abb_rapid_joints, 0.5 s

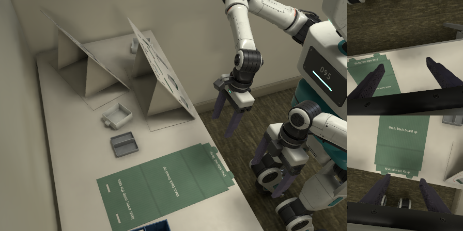R joints 120 18 -106 98 -74 77 -108, 464 -35 183, 20 0 -98, 7 -100 1, 76. L joints 127 46 -114 120 -77 77 -110, 420 184 170, 19 1 -98, -1 100 0, 109. Torso joints 307. Camera 851 598 1033, -22 -63 -74, -94 33 0
T_ROB_R: MoveAbsJ [119.9,17.8,-106.3,98.4,-73.9,77.3,-108.0], vmax, fine, tool0;
T_ROB_R: g_MoveTo 75.9;
T_ROB_L: MoveAbsJ [126.7,45.6,-114.1,120.4,-77.3,77.2,-110.0], vmax, fine, tool0;
T_ROB_L: g_MoveTo 108.9;
Set_torso [307.3];

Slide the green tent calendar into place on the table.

T_ROB_R: MoveAbsJ [112.5,11.4,-112.2,95.3,-88.0,67.1,-101.3], vmax, fine, tool0;
T_ROB_R: g_MoveTo 69.9;
T_ROB_L: MoveAbsJ [124.8,48.8,-116.7,128.5,-85.9,73.4,-103.1], vmax, fine, tool0;
